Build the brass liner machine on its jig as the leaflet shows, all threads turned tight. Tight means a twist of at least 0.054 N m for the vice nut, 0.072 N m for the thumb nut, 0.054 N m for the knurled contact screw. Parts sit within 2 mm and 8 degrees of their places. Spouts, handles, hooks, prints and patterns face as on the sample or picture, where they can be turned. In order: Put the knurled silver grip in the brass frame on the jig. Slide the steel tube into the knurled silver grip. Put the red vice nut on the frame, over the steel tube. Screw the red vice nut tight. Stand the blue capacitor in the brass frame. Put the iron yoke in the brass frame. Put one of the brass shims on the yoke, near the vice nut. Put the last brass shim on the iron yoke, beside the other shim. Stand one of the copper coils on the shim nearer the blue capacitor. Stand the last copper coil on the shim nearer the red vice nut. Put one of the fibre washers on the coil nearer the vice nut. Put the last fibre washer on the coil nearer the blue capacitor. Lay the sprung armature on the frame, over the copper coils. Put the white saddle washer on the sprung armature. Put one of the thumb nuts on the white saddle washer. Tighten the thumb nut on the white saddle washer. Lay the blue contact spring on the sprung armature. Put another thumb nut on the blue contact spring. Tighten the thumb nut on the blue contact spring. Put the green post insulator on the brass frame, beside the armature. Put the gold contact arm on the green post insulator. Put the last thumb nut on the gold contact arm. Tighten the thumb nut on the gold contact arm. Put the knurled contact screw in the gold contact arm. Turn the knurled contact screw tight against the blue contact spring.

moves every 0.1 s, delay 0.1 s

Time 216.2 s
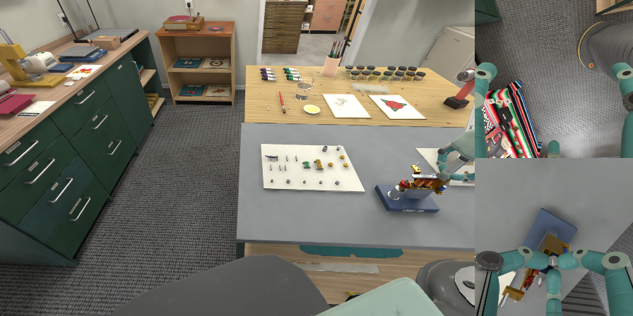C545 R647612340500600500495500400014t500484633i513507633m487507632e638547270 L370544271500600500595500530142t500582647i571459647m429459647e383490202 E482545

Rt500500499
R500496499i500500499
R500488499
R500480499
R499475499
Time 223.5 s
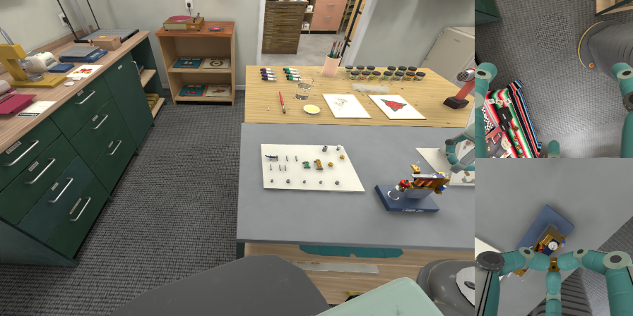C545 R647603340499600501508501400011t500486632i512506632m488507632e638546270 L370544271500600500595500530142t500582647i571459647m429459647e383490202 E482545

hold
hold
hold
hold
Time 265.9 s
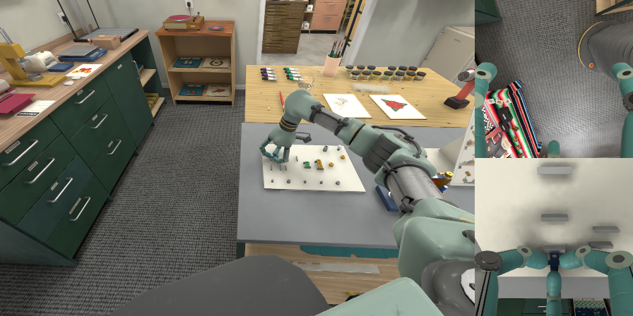C545 R535639387479598501447490416013t500486633i513507633m487507633e588582329 L370544270500600500595500530142t500582647i571459647m429459647e384490201 E482545

Rt500505500i495498500m505498500
Rt500500499i500500499m505498500
Rt500499499i501500499m505497499
Rt500501499i499498499m503498500
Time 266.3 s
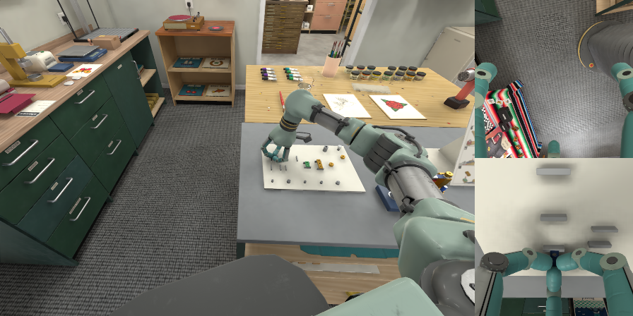C545 R535639387479598501447490416005t500489633i510506633m493505633e588582329 L370544271500600500595500530142t500582647i571459647m429459647e384490201 E482545

Rt500504499i496497498m502499498
Rt500505498i494496497m502499497
hold
hold
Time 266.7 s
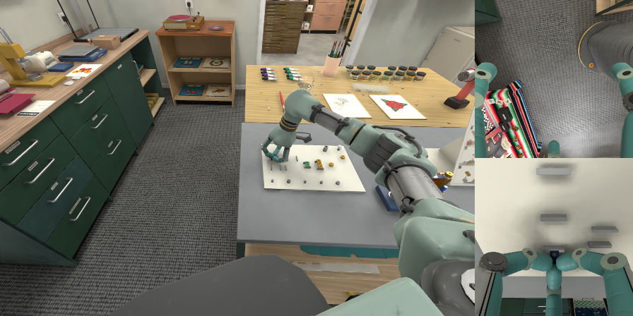C545 R535639387479598501447490416003t500489633i509507633m495503631e588582329 L370544271500600500595500530142t500582647i571459647m429459647e384490201 E482545

R501488499m501499499
R503477498
R514464493
R527461486
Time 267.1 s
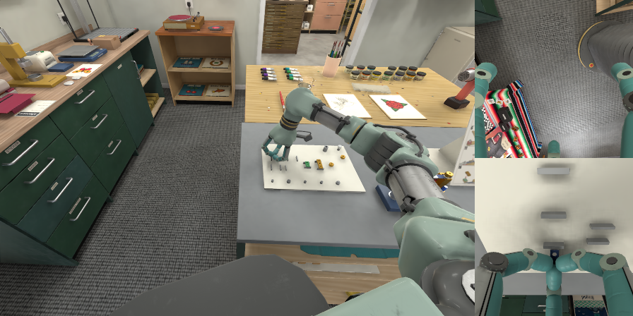C545 R535636387479598501447490416002t500490633i509507633m495503631e588580329 L370544270500600500595500530142t500582647i571459647m429459647e384490201 E482545

R542463479500500499500
R551468475
R556473473499500499500
R556474473499500499500
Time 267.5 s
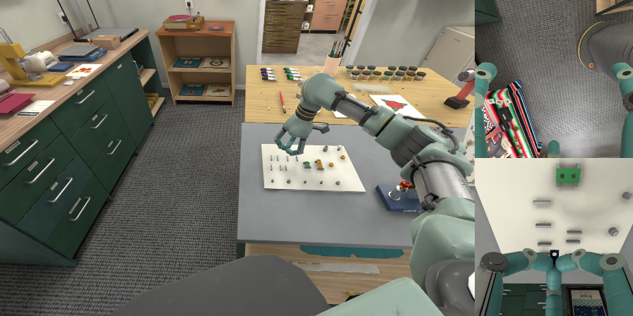C545 R547624381480598502447491416002t500490633i509507633m495503631e600573324 L370544270500600500595500530142t500582647i571459647m429459647e384490201 E482545

R555475473
R555474473
R555475473500500499500
R556475473
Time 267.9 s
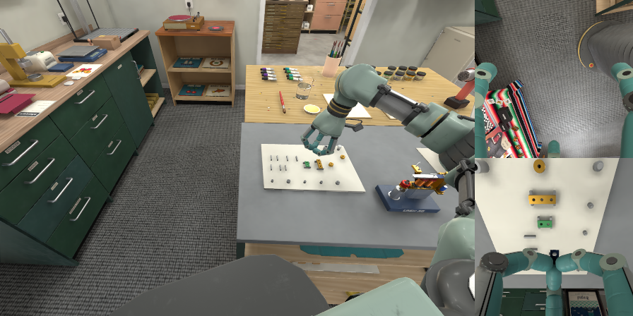C545 R566616372481598501447491416002t500490633i509507633m495503631e615567313 L370544271500600500595500530142t500582647i571459647m429459647e384490201 E482545

R556477472499500498500
R557479472
R558483472
R559486472500499499500
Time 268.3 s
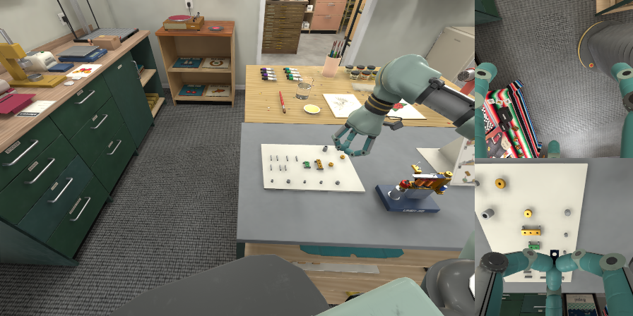C545 R585608363483598501446492416002t500490633i509507633m495503631e626560300 L370544271500600500595500530142t500582647i571459647m429459647e384490202 E482545

R559488471
R559488471500500498500
R559488471
R558489471
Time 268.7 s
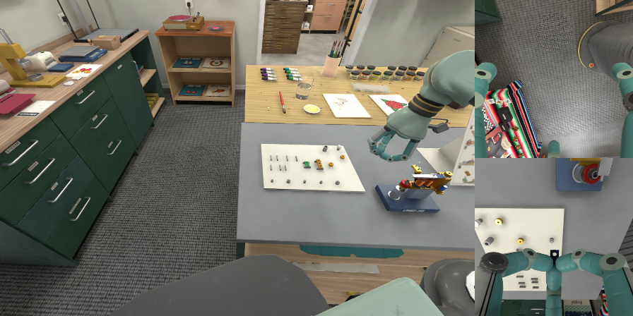C545 R608603352484599501447492416002t500490633i509507633m495503631e635553282 L370544271500600500595500530142t500582647i571459647m429459647e384490202 E482545

R558489471499500498500
R556491472
R549499478
R538509485
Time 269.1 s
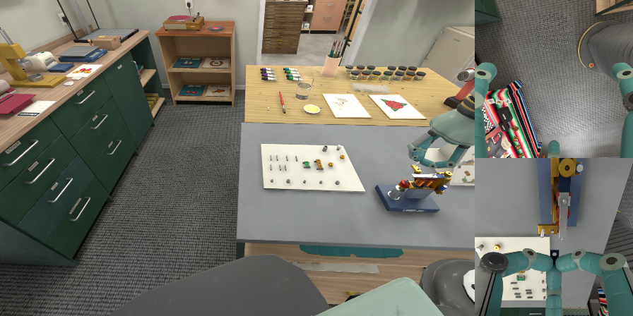C545 R626600344486599500447493416002t500490633i509507633m495503631e638549273 L370544271500600500595500530142t500582647i571459647m429459647e384490202 E482545

R522516494
R510517499501500499500
R502512501
hold
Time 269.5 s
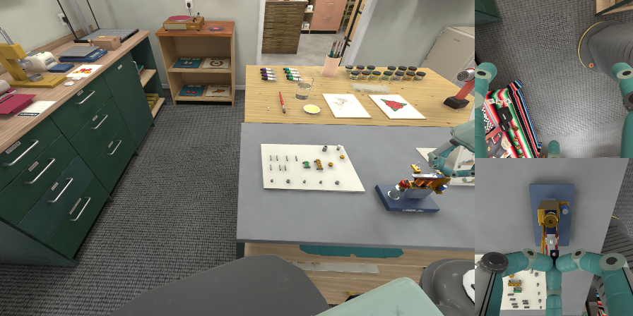C545 R636605340486599500446493416002t500490633i509507633m495503631e638548270 L370544271500600500595500530142t500582647i571459647m429459647e383490202 E482545

R499500499
R499498499500500500500
hold
hold
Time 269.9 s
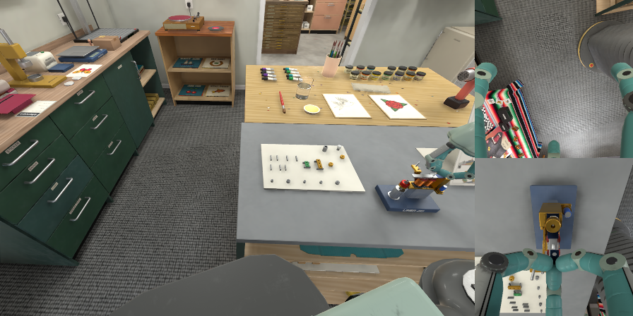C545 R636606341486599501447493416002t500490633i509507633m495503631e638548270 L370544271500600500595500530142t500582647i571459647m429459647e384490202 E482545

R499499499
R498501499500499499500
R497503499500498497500
R497505499501497496500
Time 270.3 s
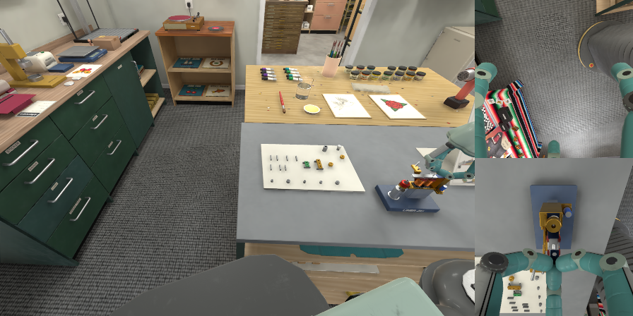C545 R636607341487599500447494415002t500490633i509507633m495503631e638548270 L370544271500600500595500530142t500582647i571459647m429459647e384490202 E482545

R497505500
R498505499500498498500
R499505499500499499500
R499506499
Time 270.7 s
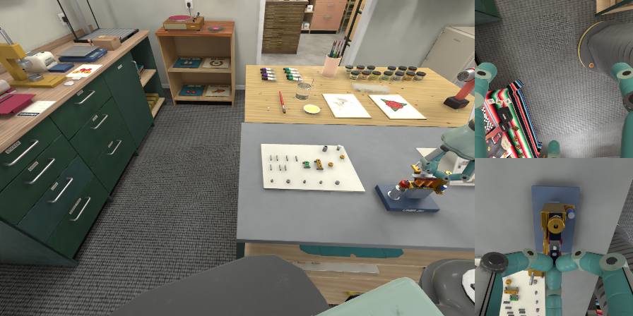C545 R635609341490600501449495414002t500490633i509507633m495503631e638548270 L370544271500600500595500530142t500582647i571459647m429459647e384490202 E482545

R499506499
R499505499
R499504498
hold
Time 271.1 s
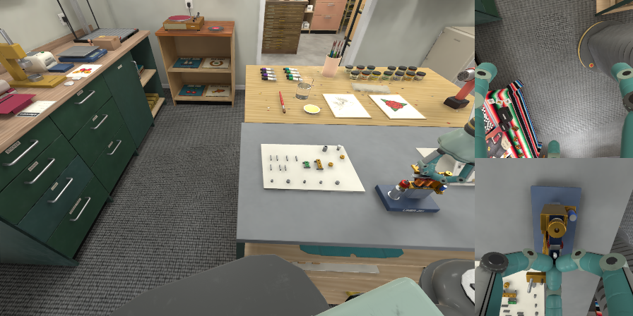C545 R635612341490600501449496414002t500490633i509507633m495503631e638548270 L370544271500600500595500530142t500582647i571459647m429459647e384490202 E482545

R499498499
R500498499
hold
hold
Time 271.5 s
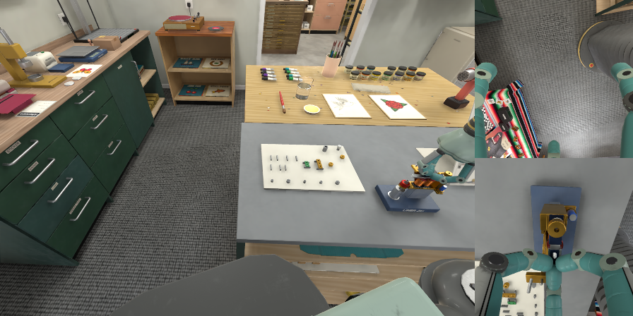C545 R635611341491600501449496414002t500490633i509507633m495503631e638549271 L370544271500600500595500530142t500582647i571459647m429459647e384490202 E482545

hold
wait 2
Rt500502498i498497497m499501500
Rt500498499i502499499m495503501
Rt500496500i504501500m492504502
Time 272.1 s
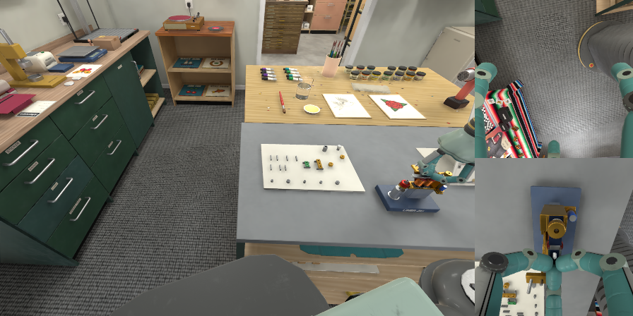C545 R635611341490600501449496414003t500489632i509506633m494503631e638548270 L370544271500600500595500530142t500582647i571459647m429459647e384490202 E482545

Rt500495500i505501500m492504502
hold
Rt500499500i502501500m498501500
hold
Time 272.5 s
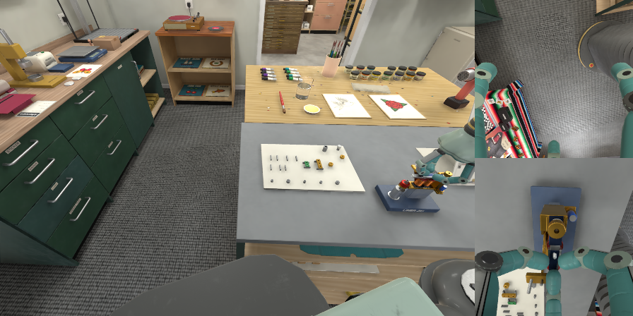C545 R635611341490600501449496414014t500485633i513507633m487507633e638548270 L370544271500600500595500530142t500582647i571459647m429459647e384490202 E482545

R499498499
R499493499
R499487498
R499481498
R499479498
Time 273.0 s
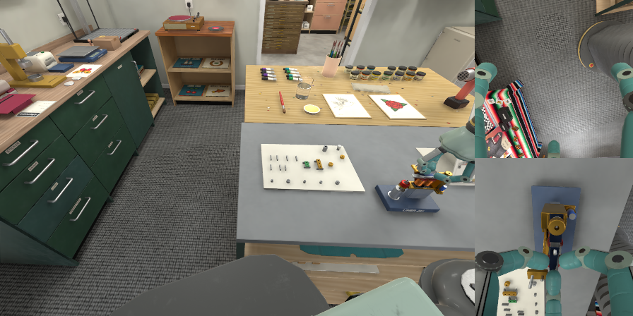C545 R635609341491600501449496414014t500485633i514508633m487507632e638548270 L370544271500600500595500530142t500582647i571459647m429459647e384490202 E482545

R499481498
R500485498
R500490498
hold
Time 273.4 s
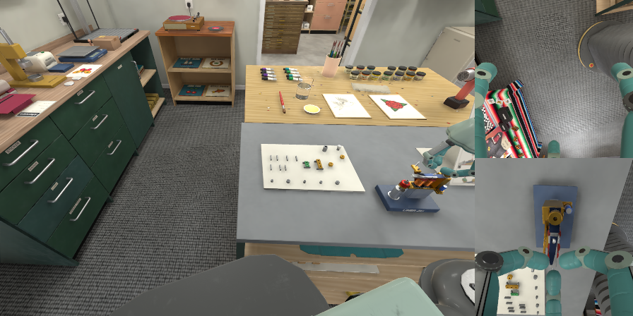C545 R635603341490600501449496414014t500485633i514508633m487507632e638548270 L370544271500600500595500530142t500582647i571459647m429459647e384490202 E482545

hold
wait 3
R498499499
hold
hold
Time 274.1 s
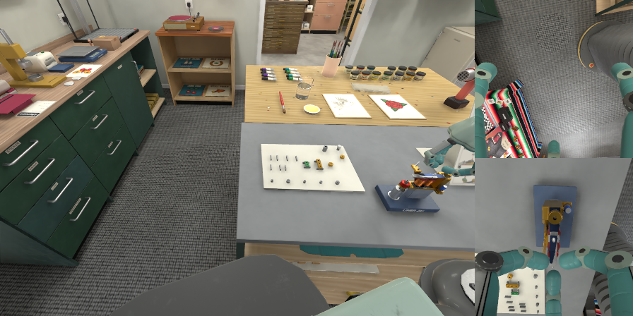C545 R635603341490600501449496414014t500485633i514508633m487507632e638547270 L370544271500600500595500530142t500582647i571459647m429459647e384490202 E482545

hold
R499499498496491498500t500496500i503502500m496503500
R498501498492481497500t500494500i505503500m495503500
R498503498488472497500
R498504498487470498500
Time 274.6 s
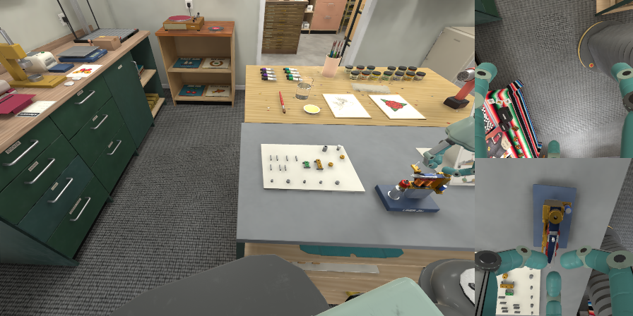C545 R635603341492600496457493410020t500482633i516509633m484509632e638548273 L370544271500600500595500530142t500582647i571459647m429459647e384490202 E482545

R499506498487472499500
R499508498489476500500
R499511497492485500500
R499511497
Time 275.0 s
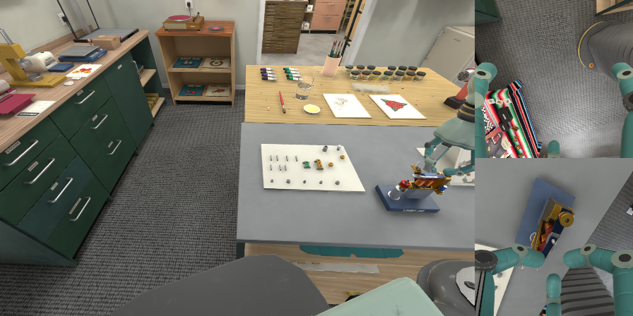C545 R634606340498598479489479403026t500479633i518511633m482510632e635553281 L370544271500600500595500530142t500582647i571459647m429459647e384490202 E482545

R499507498499498500500
hold
hold
hold
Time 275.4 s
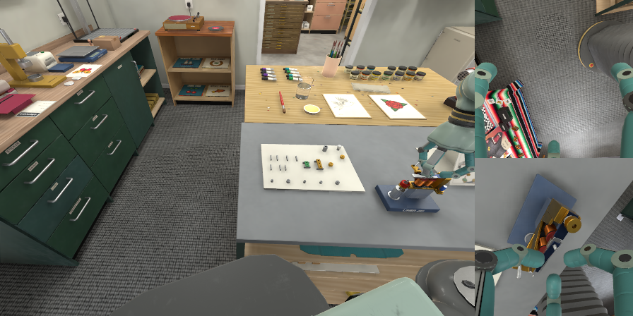C545 R634609340499597476495476403026t500479633i518511633m482510632e634554283 L370544271500600500595500530142t500582647i571459647m429459647e384490202 E482545

R500500499
R500502498
R500503498
R500504498
R500504498
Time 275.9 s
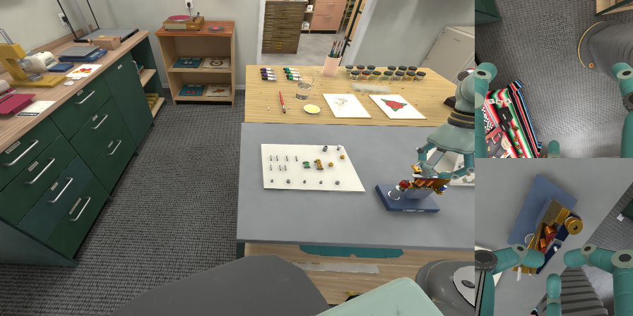C545 R634610339499597476495476403026t500479633i518511633m482510632e635554283 L370544271500600500595500530142t500582647i571459647m429459647e384490202 E482545

R500504498
R499502497
R499500495
R499499495
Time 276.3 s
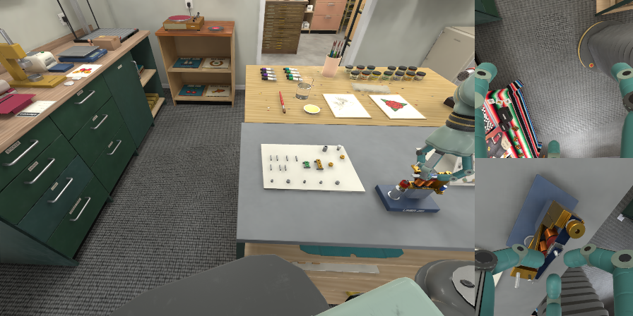C545 R634612339499597476495476403026t500479633i518511633m482510632e635554283 L370544271500600500595500530142t500582647i571459647m429459647e384490202 E482545

hold
hold
hold
R500494501
R500489503
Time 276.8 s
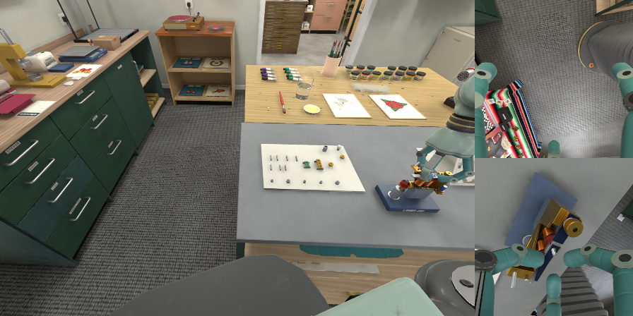C545 R634612338499597476495476403026t500479633i518511633m482510632e635553282 L370544271500600500595500530142t500582647i571459647m429459647e384490202 E482545

R500482503
R499479501
R500479501
R500483503
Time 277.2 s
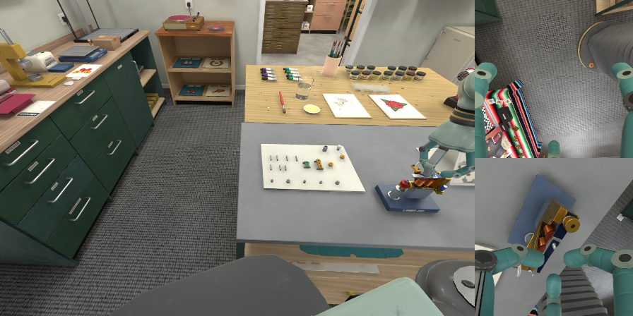C545 R635606339499597476495476403026t500479633i518511633m482510632e634554283 L370544271500600500595500530142t500582647i571459647m429459647e384490202 E482545

R501489503
hold
hold
hold
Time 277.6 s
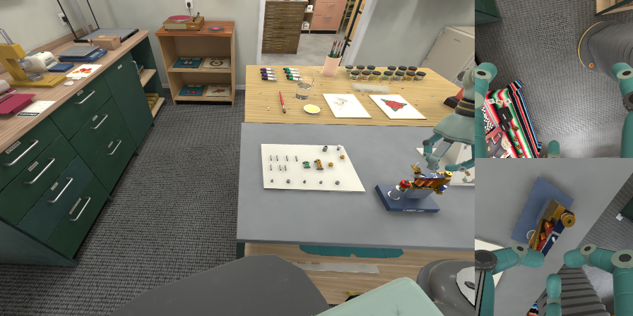C545 R635603341499597476495476403026t500479633i518511633m482510632e634554285 L370544271500600500595500530142t500582647i571459647m429459647e384490202 E482545

R491498504501506498500t500503500i497498500m502499500
R481498511502513497500t500503499i497498498m503499499
R466498523504523494500t500502500i498499500m502499500
R456498531505531493500t500502499i498499499m502499499
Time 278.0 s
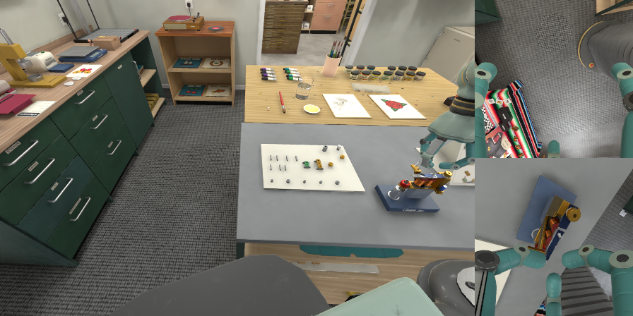C545 R631603343499597477486477404021t500481632i516509632m484509632e633555286 L370544271500600500595500530142t500582647i571459647m429459647e384490202 E482545

R448500537507537492500t500499501i501500501m499500501
R446504538507540493500t500501499i498499499m502499499
R448513536507541494500t500500501i500500501m500500501
R451523534507541495500
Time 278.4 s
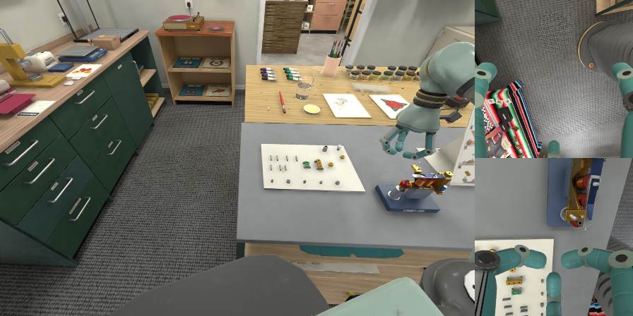C545 R614604356499599485445487417020t500482632i515509632m485509632e629559296 L370544271500600500595500530142t500582647i571459647m429459647e384490202 E482545

R454534531507541495500
R457540530507541496500e480517525
R458542529507541497500
R461542528507539498500
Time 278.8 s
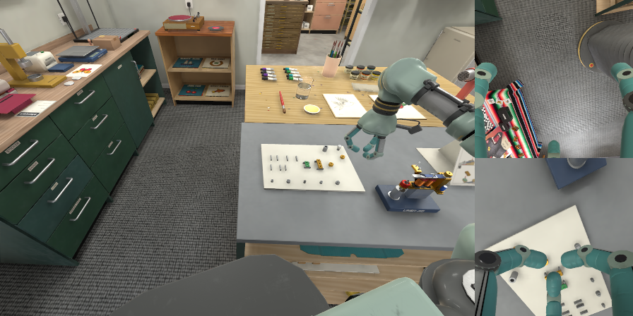C545 R599616368500600493412496453020t500482633i516509633m484509633e622564305 L370544271500600500595500530142t500582647i571459647m429459647e384490202 E482545

R467539523506532498500
R476537517505524499500
R486529509503514500500
R494522503
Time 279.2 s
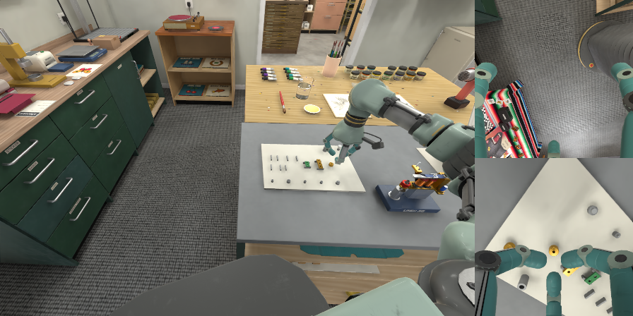C545 R588630376501600499401500488020t500482633i516509633m484509633e616571311 L370544271500600500595500530142t500582647i571459647m429459647e384490201 E482545

R499512500
R501505499501500500500
hold
hold
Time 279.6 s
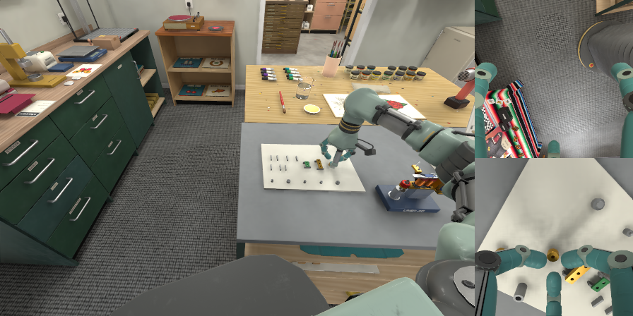C545 R587635377500600500400500491020t500482633i516509633m484509633e614574312 L370544271500600500595500530142t500582647i571459647m429459647e384490201 E482545

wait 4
R501498498
hold
hold
hold
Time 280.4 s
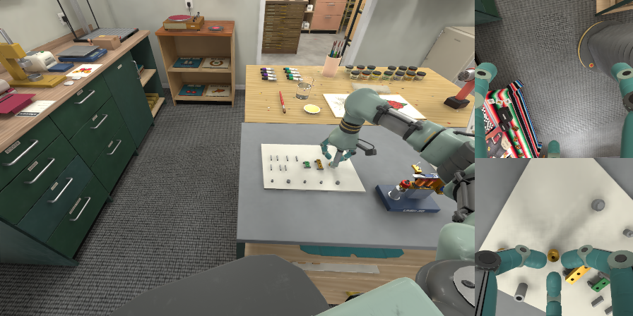C545 R587635377500600500400500491020t500482633i516509633m484509633e615573312 L370544271500600500595500530142t500582647i571459647m429459647e384490201 E482545

R499499499
R500501500
R500504500
R500505500
R500506499
R500505499
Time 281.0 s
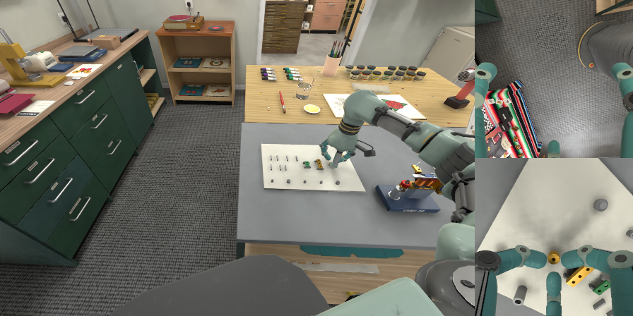C545 R587637377500600500400500491020t500482633i516509633m484509633e614574312 L370544271500600500595500530142t500582647i571459647m429459647e384490201 E482545

R500506499
R500505499
R500505499
R500503499
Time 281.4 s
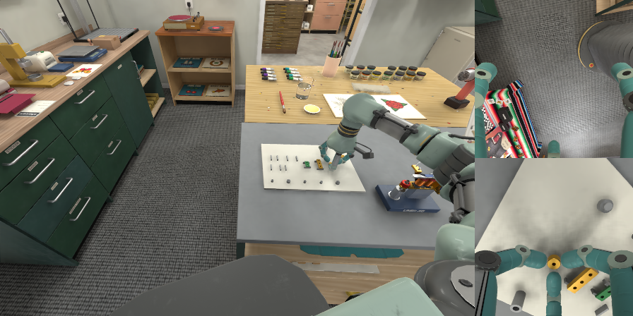C545 R588639377500600500400500491020t500482633i516509633m484509633e614575312 L370544271500600500595500530142t500582647i571459647m429459647e384490201 E482545

hold
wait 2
Rt500505500i495497500m504497500
hold
Rt500505500i495497500m505497500
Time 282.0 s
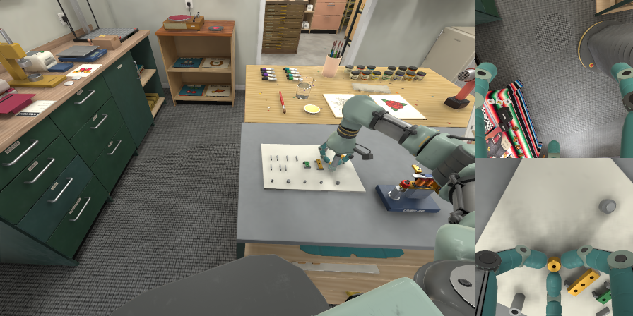C545 R587640377500600500400500491018t500483633i515508633m485509633e614576312 L370544271500600500595500530142t500582647i571459647m429459647e384490201 E482545

Rt500500499i499500499
Rt500502498i497498497m503499497
Rt500503497i494497496m505498496
Rt500502498i496498497m503499497
